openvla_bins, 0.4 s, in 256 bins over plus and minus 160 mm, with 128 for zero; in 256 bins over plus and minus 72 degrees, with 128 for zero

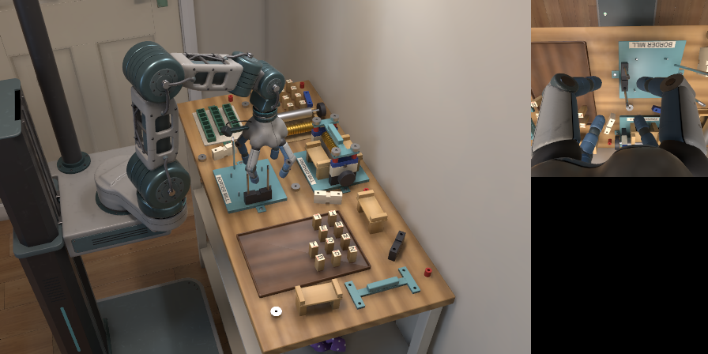R -1 -30 1501, 0 73 68, 47 -60 65, 85, tips 0 -52 157, 51 0 158, 0 51 158, -51 0 158. Base. Camera 1141, 0 -74 -68

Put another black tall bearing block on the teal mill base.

204 151 100 127 130 126 138 128 128 128 128 128 128 128 128 128 128 128 128 128 128 128
